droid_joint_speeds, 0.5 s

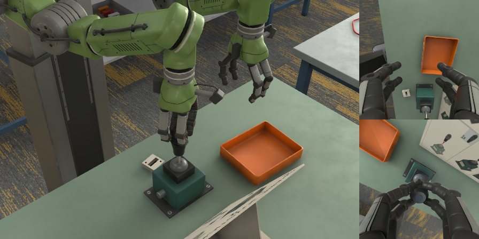R joints -4 -30 91 51 121 146 -161, 460 -173 190, 0 0 -100, 28 -96 0, 12, tips 20 -13 144, 18 15 145, -18 14 145, -18 -14 145. L joints -18 -7 61 64 106 164 -71, 487 70 181, 0 0 -100, 97 -26 0, 75, tips 18 45 147, 18 -45 147, -18 -45 147, -18 45 147. Torso joints 823. Base. Camera 854 -740 827, -43 62 -65, 82 57 0

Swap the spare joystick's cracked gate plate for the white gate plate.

[0.00, 0.01, -0.01, -0.01, 0.00, 0.00, 0.00, 0.74, 0.001, -0.039, 0.007, 0.000, 0.049, 0.009, 0.000, 0.046, 0.011, 0.000, -0.046, 0.011, 0.00, 0.01, -0.01, 0.00, 0.00, 0.00, 0.00, 0.40, 0.000, 0.000, 0.000, 0.000, 0.000, 0.000, 0.000, 0.000, 0.000, 0.000, 0.000, 0.000, 0.000, 0.000, 0.000, 0.000]
